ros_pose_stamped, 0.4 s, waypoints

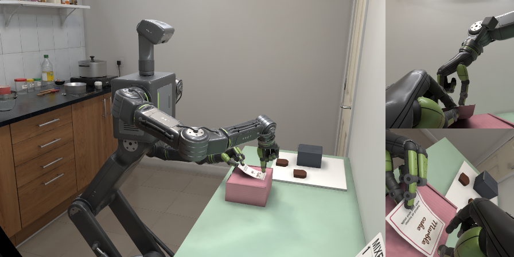R 518 -4 121, 7 1 -100, 1 100 1, 11, tips 15 28 125, 15 65 125, 6 43 74, -10 40 66, -21 39 60. L 425 11 115, 74 -58 -35, -54 -18 -82, 0, tips 16 -41 124, 17 -51 125, 7 -45 63, -10 -43 56, -22 -42 51. Base. Camera 653 -1412 662, -28 92 -27, 95 30 2
right_pose: {position: {x: 0.5176, y: -0.0041, z: 0.1208}, orientation: {x: 0.004, y: 0.999, z: 0.006, w: 0.033}}
right_gripper: {position: 0.0108}
right_thumb: {thumb_x: 0.0151, thumb_y: 0.0282, thumb_z: 0.1247}
right_index: {index_x: 0.0154, index_y: 0.0646, index_z: 0.1250}
right_middle: {middle_x: 0.0060, middle_y: 0.0433, middle_z: 0.0744}
right_ring: {ring_x: -0.0098, ring_y: 0.0401, ring_z: 0.0663}
right_little: {little_x: -0.0212, little_y: 0.0392, little_z: 0.0597}
left_pose: {position: {x: 0.4254, y: 0.0106, z: 0.1154}, orientation: {x: -0.531, y: 0.628, z: -0.557, w: 0.117}}
left_gripper: {position: 0.0000}
left_thumb: {thumb_x: 0.0158, thumb_y: -0.0408, thumb_z: 0.1236}
left_index: {index_x: 0.0172, index_y: -0.0512, index_z: 0.1253}
left_middle: {middle_x: 0.0067, middle_y: -0.0453, middle_z: 0.0629}
left_ring: {ring_x: -0.0099, ring_y: -0.0432, ring_z: 0.0560}
left_little: {little_x: -0.0218, little_y: -0.0418, little_z: 0.0508}
base: {forward: 0.0000, left: 0.0000, turn_left: 0.000}

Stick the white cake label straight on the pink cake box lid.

right_pose: {position: {x: 0.5049, y: 0.0041, z: 0.0909}, orientation: {x: 0.004, y: 0.999, z: 0.007, w: 0.037}}
right_thumb: {thumb_x: 0.0152, thumb_y: 0.0281, thumb_z: 0.1247}
right_index: {index_x: 0.0154, index_y: 0.0651, index_z: 0.1250}
right_middle: {middle_x: 0.0066, middle_y: 0.0432, middle_z: 0.0745}
right_little: {little_x: -0.0213, little_y: 0.0393, little_z: 0.0599}
left_pose: {position: {x: 0.4194, y: 0.0104, z: 0.1005}, orientation: {x: -0.531, y: 0.629, z: -0.556, w: 0.117}}
left_thumb: {thumb_x: 0.0186, thumb_y: -0.0508, thumb_z: 0.1205}
left_index: {index_x: 0.0185, index_y: -0.0401, index_z: 0.1209}
left_middle: {middle_x: 0.0068, middle_y: -0.0446, middle_z: 0.0627}
left_ring: {ring_x: -0.0102, ring_y: -0.0426, ring_z: 0.0558}
left_little: {little_x: -0.0214, little_y: -0.0419, little_z: 0.0507}
base: {forward: -0.0006, left: 0.0000, turn_left: 0.000}
